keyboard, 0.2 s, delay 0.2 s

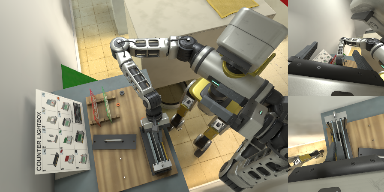R 46 809 195, 15 82 -55, -97 0 -26, 6. L 175 414 217, -72 6 69, 61 53 59, 110. Base. Camera 1845, -2 89 46, 100 3 0

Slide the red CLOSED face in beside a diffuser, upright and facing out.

R> a13 r15 w6 e8 z20
